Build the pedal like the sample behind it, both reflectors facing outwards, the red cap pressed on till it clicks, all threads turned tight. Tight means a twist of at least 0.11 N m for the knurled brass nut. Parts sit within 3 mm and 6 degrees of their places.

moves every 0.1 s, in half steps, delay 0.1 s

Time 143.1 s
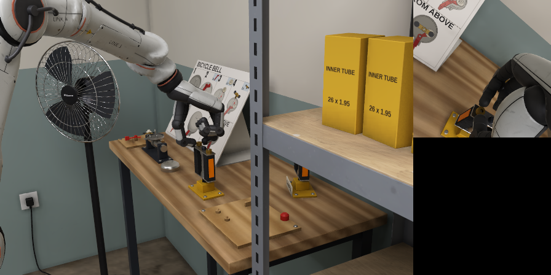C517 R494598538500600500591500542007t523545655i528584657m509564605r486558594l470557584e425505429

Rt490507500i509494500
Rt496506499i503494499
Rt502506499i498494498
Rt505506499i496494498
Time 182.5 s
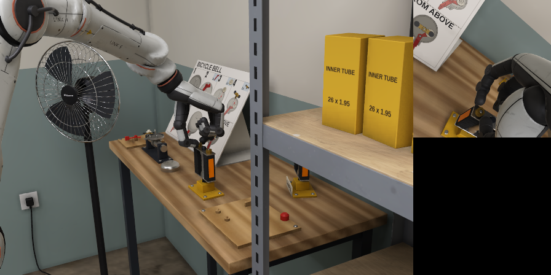C517 R494598538500600500591500542001t512549654i538580657m509564605r486558593l470557583e425505429

Rt503506500i497494499
Rt505506499i495494498
Rt504503500i496496499
Rt504502499i497498499
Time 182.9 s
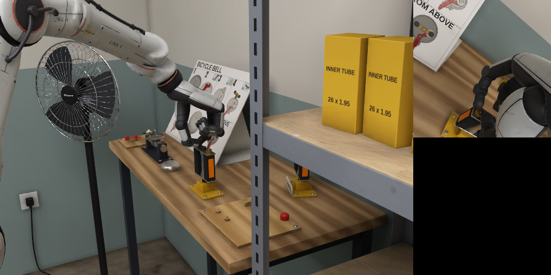C517 R494598538500600500591500542000t513555655i536575657m509564605r486558593l470557583e425505429

Rt505501499i497498498
Rt507501499i496499498
Rt508501499i495499498
Rt508501498i495498498
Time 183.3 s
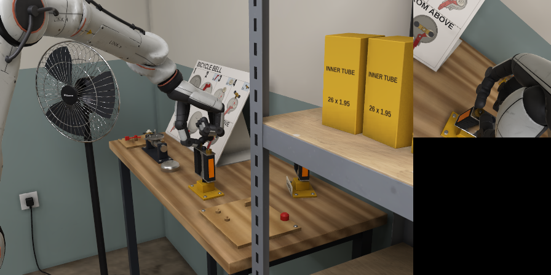C517 R494598538500600500591500542000t516553655i533578657m509564605r486558593l470557583e425505429

Rt508502498i495498498
Rt507503498
Rt506503498
Rt503498500i499502500
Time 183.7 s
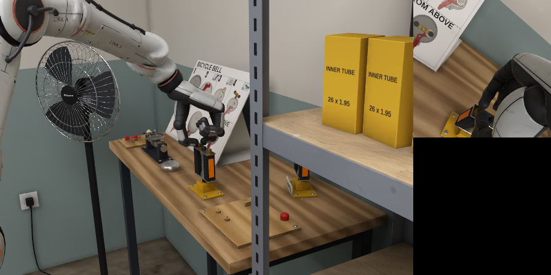C517 R494598538500600500591500542000t523551654i526579657m509564605r486558593l470557583e425505429

Rt502495500i499505500
Rt500494501
Rt496496500i503503500
Rt490501500i509499500
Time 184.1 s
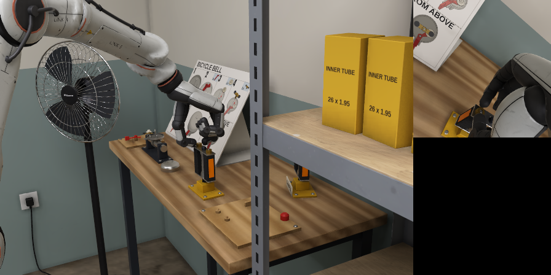C517 R494598538500600500591500542006t525546655i526584657m509564605r486558593l470557583e425505429

Rt487505500i512496500
Rt489506500i510494500
Rt495506500i504494500
Rt501506499i498494499
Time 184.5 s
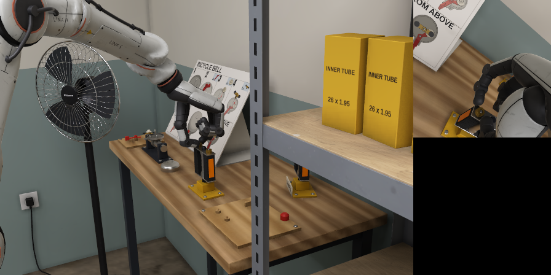C517 R494598538500600500591500542000t511550654i539579657m509564605r486558593l470557583e425505429

Rt504506499i495494498
Rt505504500
Rt504502500
Rt505501500i497498499
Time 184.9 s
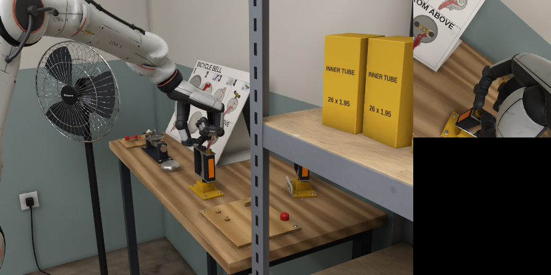C517 R494598538500600500591500542000t513555654i536576657m509564605r486558593l470557583e425505429

Rt506501499i496498498
Rt507500499i495499498
Rt508501499i495498498
Rt508501498i495498498
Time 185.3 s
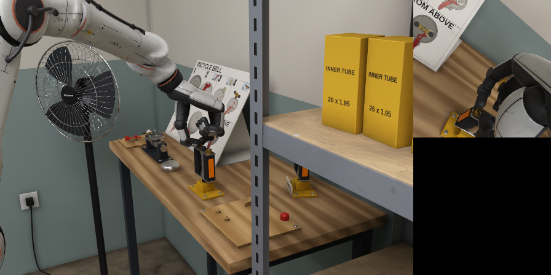C517 R494598538500600500591500542000t517552655i532578657m509564605r486558593l470557583e425505429

Rt507502498i495498498
Rt506503498
Rt504499500i499501500
Rt503496500i500504500
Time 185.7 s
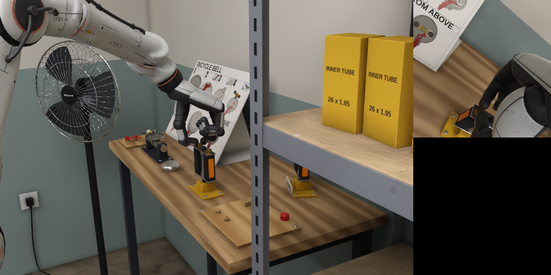C517 R494598538500600500591500542000t523550654i526579657m509564605r486558593l470557583e425505429

Rt502494500i499506500
Rt498496500i501504500
Rt492499500i506501500
Rt487504500i511497500
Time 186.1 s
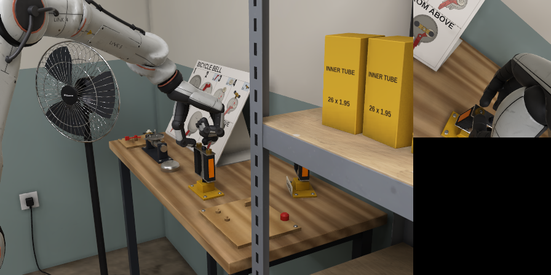C517 R494598538500600500591500542007t522545654i528584657m509564605r486558593l470557583e425505429

Rt487506500i511494500
Rt493506500
Rt499506500i500494499
Rt504506500i496494499
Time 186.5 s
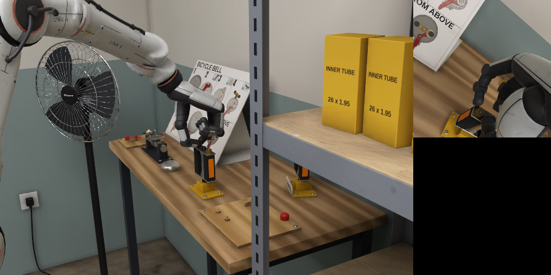C517 R494598538500600500591500542000t511551654i539578657m509564605r486558593l470557583e425505429

Rt505506499i496494499
Rt504503499i497497499
Rt504502499
Rt505501499i496498498
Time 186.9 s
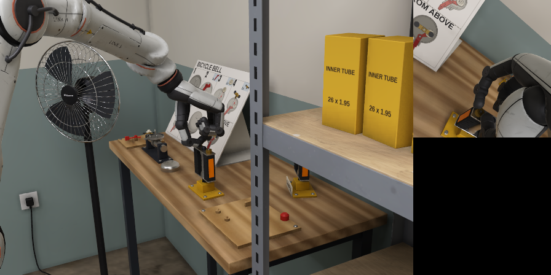C517 R494598538500600500591500542000t513555655i536575657m509564605r486558593l470557583e425505429

Rt507501499i496499498
Rt507501499i495499498
Rt508501498i495498498
Rt508501498i496498498
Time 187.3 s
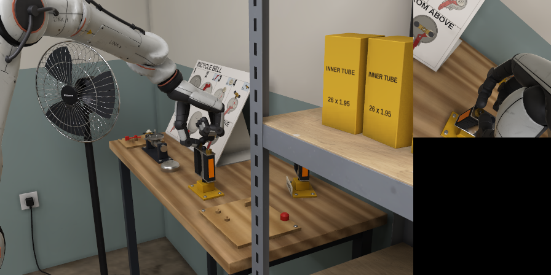C517 R494598538500600500591500542000t517552655i531578657m509564605r486558593l470557583e425505429

Rt508502498i497497498
hold
Rt503501500i499499499
Rt501497501i499503500
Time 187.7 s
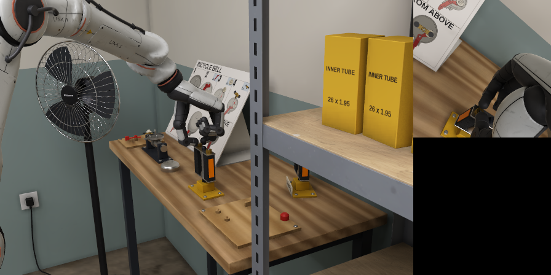C517 R494598538500600500591500542000t523551654i526579657m509564605r486558593l470557583e425505429

Rt501494501i500505500
hold
hold
hold
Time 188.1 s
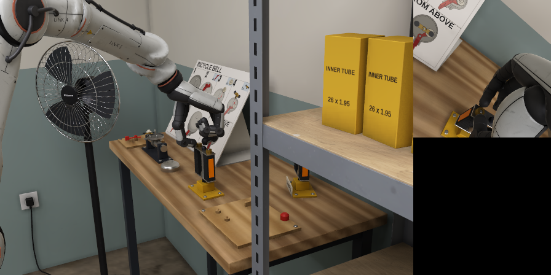C517 R494598538500600500591500542007t524545655i526584657m509564605r486558593l470557583e425505429

Ri500501500
Ri500501500
Rt500501500i499502500m500499500
Rt500502500i499502500m500498501r500499501l500499501
Ri499502500
R501498496502494500500i499502500
R501498496507482504500
R501498496513474507500
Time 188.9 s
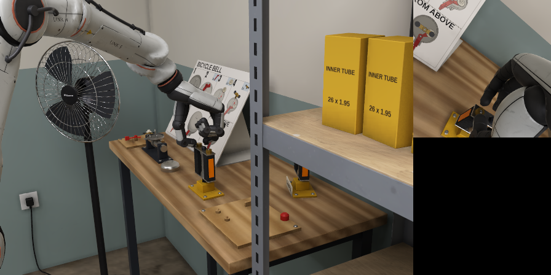C517 R494598538500600500590500544007t524546655i525587657m509562606r486557594l469556584e425505428

R503498495514472510500t500499500
R503498495514472510500
R503498497514472510500
R503500497514472511500
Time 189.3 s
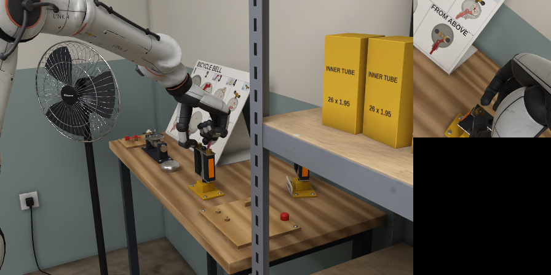C517 R494598538493599508579500562007t524546655i525588657m509562606r486557594l469556584e426503423

R505500497511472513500
R505500495511472513500
R503498497511470513500
R502498499511470513500
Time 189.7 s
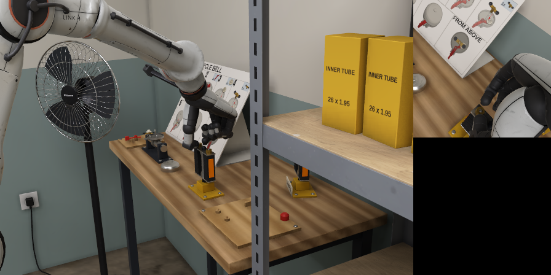C517 R494599539483598513564501577008t524546655i525588657m509562606r486557594l469556584e430503422

R502498499511472515500
R502498499509478512500
R502498499504488507500
hold
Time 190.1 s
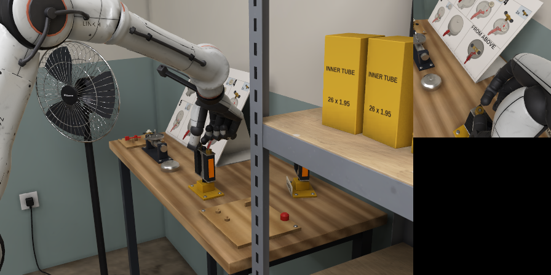C517 R494598539471595515546500589008t524546655i525588657m509562606r486557594l469556584e437506424

R499498498
hold
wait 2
R498498500
hold
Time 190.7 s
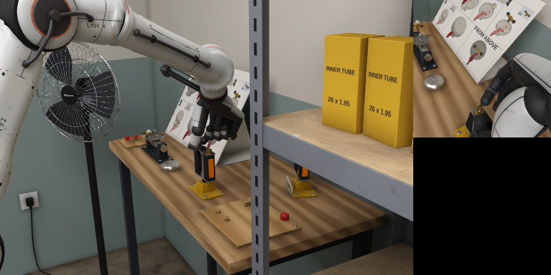C517 R494598539470594515545500589008t524546655i525588657m509562606r486557594l469556584e438507424

hold
hold
R500498498502500500500t500505500i501495500
hold
Rt500505500i500495500
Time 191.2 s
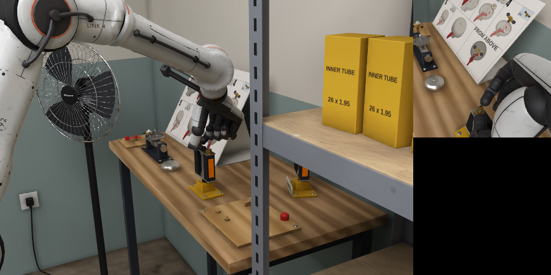C517 R494598539470594516545500589004t524548655i525585657m509562606r486557594l469556584e438507424

Rt500503500i500495500
R498498500t500498500i500495500
Ri501495500
Rt501503498i501496498m500500499r499500499l501500500
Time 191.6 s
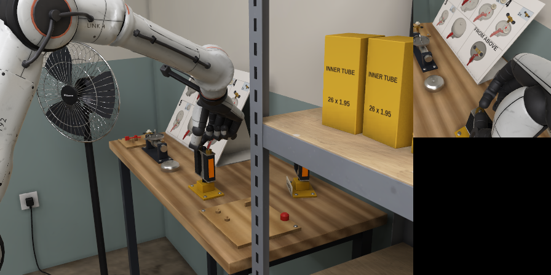C517 R494598539470594516545499589001t524549655i526581658m509561606r486557594l469556584e438507424

Rt501512494i502490493m500500496r499500496l501500497
Rt502519491i503483489m500499495l501501496
Rt502520490i503483489m500500495r500500496
R499498498500504500500t503521490i504481489m500500495r500500496l501501496
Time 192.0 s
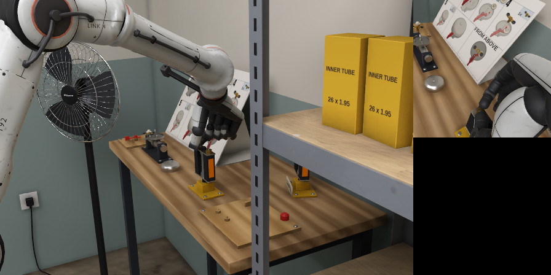C517 R494598539469594516545500589000t524550654i526579656m509561601r486557591l470556581e438507424

R497498497500514500500m500500495r500500496
R497498497500526500500m500500496r500501496l501501497
R499500496500532500500m500500496r500501496l500501497
R499500496500532500500m500500496r500501496l500501497
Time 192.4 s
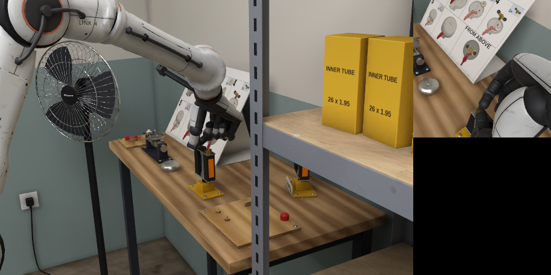C517 R493598539471594520557500582000t523551655i526579657m509561595r486558586l470557577e435505422

R497500495500532498500m500500496r500501496l500501497
R497500495500532498500
R497500495498532500500m500502498r500501497l500501498
R497500495498532500500
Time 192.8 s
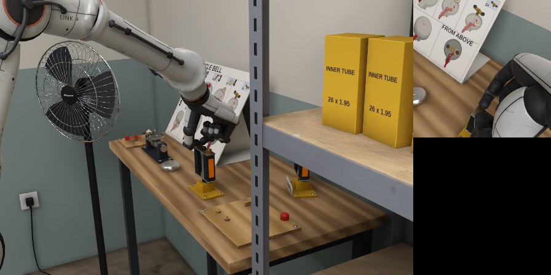C517 R494598539477594527575499566000t524551655i526579657m509561591r486559582l469559574e430502419

R497500497500530500500m500502498r499502498
R497500497500528500500
R497500497498530500500
R497500497498532500500
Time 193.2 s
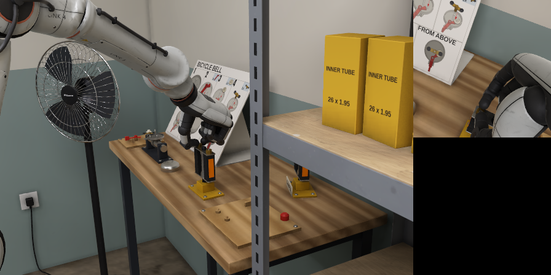C517 R494598539484594531588500547000t523551655i526579657m509564589r486560580l469559573e426501418

R497500497500522500500
R499500498500510500500
hold
hold
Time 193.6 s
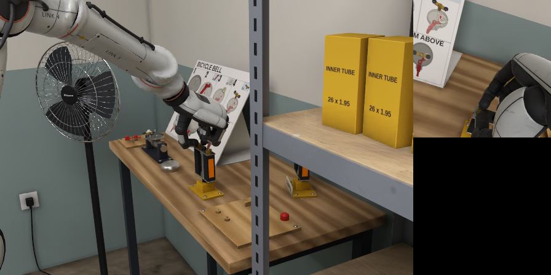C517 R494598539488594533594500534000t522551654i526580657m509564589r485560580l469559573e424501419

R497500497498516500500
R497500497500532500500
R497500497500538500500
R497500497500534500500
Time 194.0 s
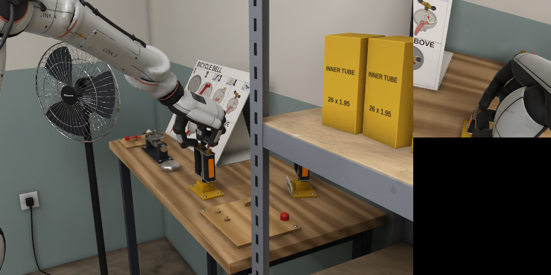C517 R494598539493594534598500520000t522551654i526580657m509564589r485560580l469559573e423501420

R499500498498522500500t507521489r500501499
R499500498498508500500
R499500498500502500500
hold
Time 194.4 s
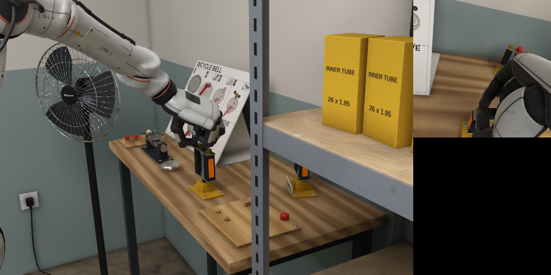C517 R494598539498594535600499507000t521551654i526580657m509564589r486561579l469559572e422501422

hold
R499500498500516500500
R496500499500532500500
R496500499500538500500
R496500499498536500500
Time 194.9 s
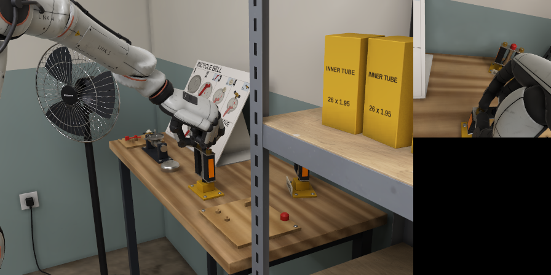C517 R493598538502594535600500495000t521551654i526579657m509564589r486561579l469559572e422502424

R498500500498522500500
hold
R500500500
hold
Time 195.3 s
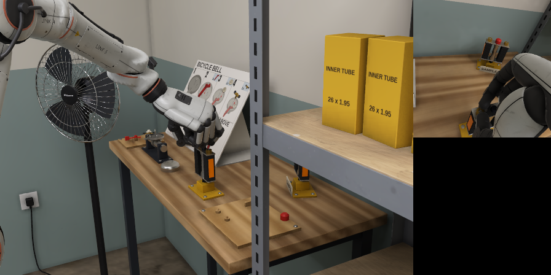C517 R493598538508594534598499478000t521551654i526579657m509564589r486561579l469559572e421504428

R500498498t509521489i504482489
hold
hold
hold
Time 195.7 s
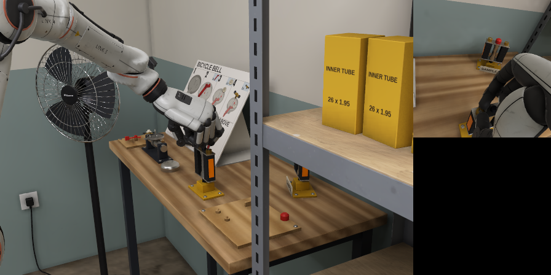C517 R493598538508594533598499479000t521551654i526579657m509564589r486561579l469559572e421504428

R500498498
hold
hold
hold
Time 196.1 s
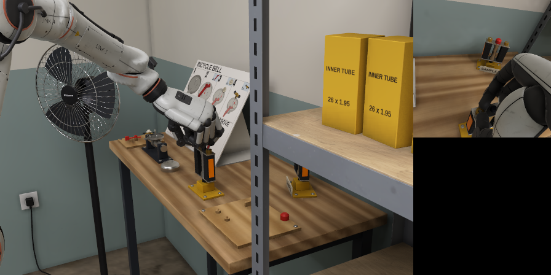C517 R493598538508594533598499479000t522551654i526579657m509564589r486561579l469559572e421504428

Rt508520489i503483490
Rt504510496i501492496
Rt498500500i497500500
Rt498499500i492502500
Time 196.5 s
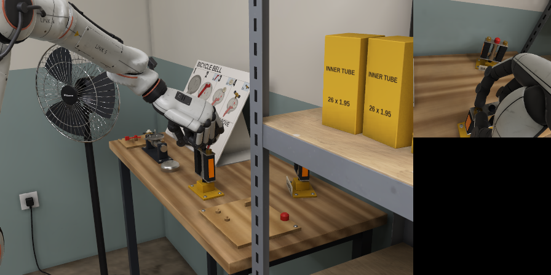C517 R493598538508594534598499478000t522551655i531579657m509564589r486561579l469559572e421504428

Rt500498500i498502500r501500500l499500500
Rt501497500i499503500
Rt501496500i499504500
Rt502494500i499507500m500498507r499497504l502498505
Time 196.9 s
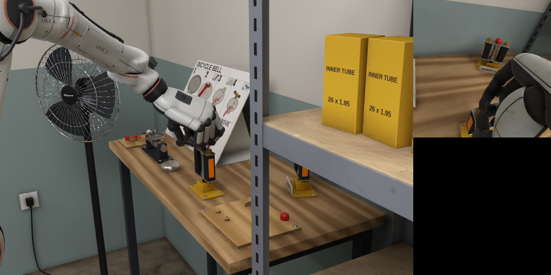C517 R493598538508594533598499478002t521549654i526582657m509564589r487561579l468559572e421504428

Rt502497500m500497510r499497509l501499505
Rt502499500m500499512r499497509l501498505
Rt501501500m500500509r500499503l502497505
Rm500500503r500500503l502497505
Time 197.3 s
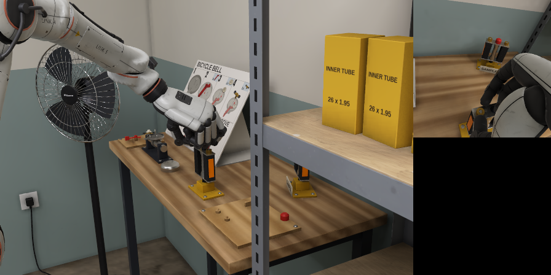C517 R493598538508594533598499478008t524545654i525588657m509561600r486557588l469557578e421504428

Rm500500503r500501504l501499505
Rr500501505
Rm499501503r500500503
Rr500499502l500500501
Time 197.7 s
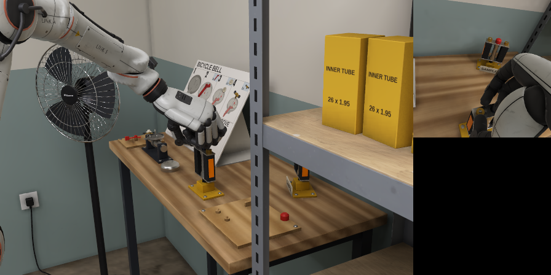C517 R493598538508594533598499478007t524546654i525588657m509561604r486558592l470555584e421504428

R500498498500492500500
R500500498500478500500
R502500499502468500500
R502496499502466500500
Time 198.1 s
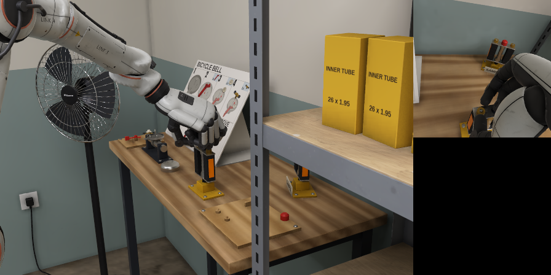C517 R493598539504594534599499489008t524546654i525588657m508562605r486557594l470555584e422503427

R503496497500466500500
R503496497500464500500
R503498497502464500500
R503498497502466500500
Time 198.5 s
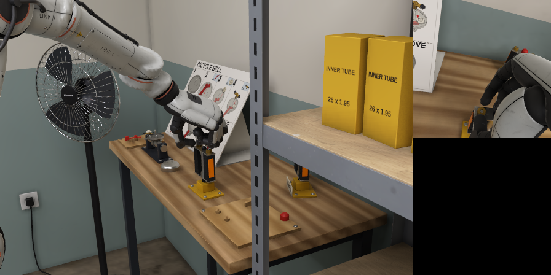C517 R493598539495594533599499516008t524546654i525588657m508562605r486557594l470555584e422501421

R502496499502466500500
R502496499502466500500
R503496497500468500500
R503498497500470500500
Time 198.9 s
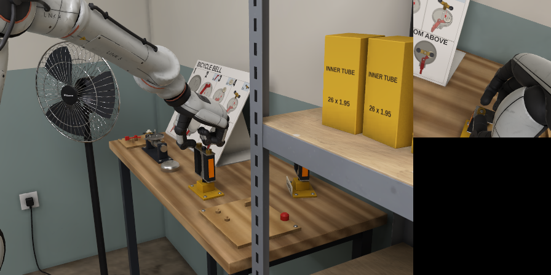C517 R493599539486594531591500541008t524546654i525588657m508562605r486557594l470555584e424501419

R502498499502470500500
R504498499501470502500
R502496499501470502500
R502496499502468500500t500501500
